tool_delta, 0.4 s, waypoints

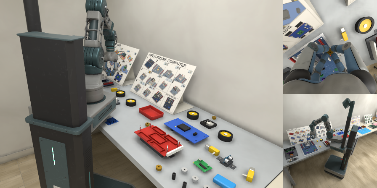R -196 448 1431, 1 100 -1, -65 0 -76, 15, tips 0 -16 157, 17 0 156, 0 18 156, -17 0 156. Base. Camera 558, 2 39 92, 100 -5 0

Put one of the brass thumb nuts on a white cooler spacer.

R396460505500499486485t500514493i477503487m500474484r524503485 B500500500
